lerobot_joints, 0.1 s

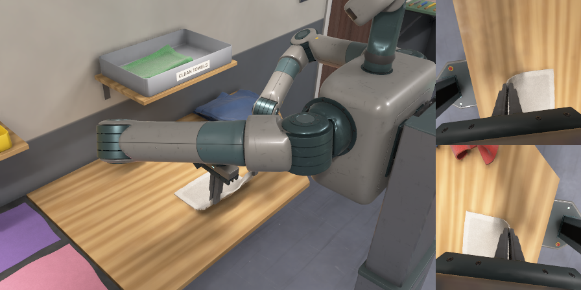R joints 82 24 -114 126 -120 75 19, 440 -75 84, 12 1 -99, -99 0 -12, 4. L joints 83 32 -115 129 59 -74 14, 439 129 84, 11 0 -99, 99 0 11, 4. Torso joints 807. Base. Camera -296 901 1015, 57 -61 -56, -73 -68 0
{"right_j1.pos": 82.2, "right_j2.pos": 24.4, "right_j3.pos": -114.1, "right_j4.pos": 126.0, "right_j5.pos": -119.9, "right_j6.pos": 74.6, "right_j7.pos": 18.5, "right_grip.pos": 3, "left_j1.pos": 82.7, "left_j2.pos": 32.1, "left_j3.pos": -115.5, "left_j4.pos": 129.0, "left_j5.pos": 59.1, "left_j6.pos": -73.6, "left_j7.pos": 14.1, "left_grip.pos": 3, "t1.pos": 806.7, "forward.pos": 0.0, "left.pos": 0.0, "turn_left.pos": 0.0}

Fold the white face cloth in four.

{"right_j1.pos": 84.4, "right_j2.pos": 25.0, "right_j3.pos": -112.4, "right_j4.pos": 121.5, "right_j5.pos": -112.9, "right_j6.pos": 72.6, "right_j7.pos": 11.7, "right_grip.pos": 0, "left_j1.pos": 85.0, "left_j2.pos": 32.7, "left_j3.pos": -113.9, "left_j4.pos": 124.5, "left_j5.pos": 66.0, "left_j6.pos": -71.3, "left_j7.pos": 7.7, "left_grip.pos": 0, "t1.pos": 806.7, "forward.pos": 0.2, "left.pos": 0.0, "turn_left.pos": 0.0}
